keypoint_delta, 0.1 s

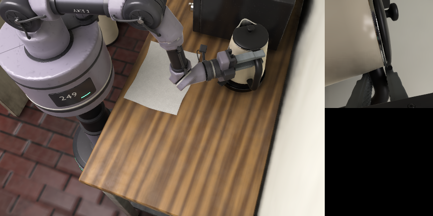R 258 895 647, 97 0 24, -1 -100 0, 25. Camera 1100, -6 88 46, 100 7 0

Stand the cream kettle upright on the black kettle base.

R498507499499475501500525500
